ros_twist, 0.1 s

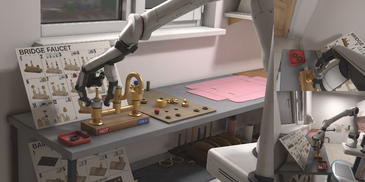R 510 432 112, 0 -1 -100, 40 91 0, 42, tips 22 35 177, 34 98 178, 9 98 178, -14 57 94, -31 55 85. Base. Camera -927 921 559, 88 -39 -26, -39 -92 4

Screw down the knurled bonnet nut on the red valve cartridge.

twist: {linear: {x: 0.000, y: 0.003, z: -0.007}, angular: {x: 0.02, y: -0.03, z: 1.14}}
gripper: {position: 0.042}
thumb: {thumb_x: 0.000, thumb_y: 0.000, thumb_z: 0.000}
index: {index_x: 0.000, index_y: 0.000, index_z: 0.000}
middle: {middle_x: 0.000, middle_y: 0.000, middle_z: 0.000}
ring: {ring_x: 0.000, ring_y: 0.000, ring_z: 0.000}
little: {little_x: 0.000, little_y: 0.000, little_z: 0.000}
cmd_vel: {linear: {x: 0.000, y: 0.000}, angular: {z: 0.00}}
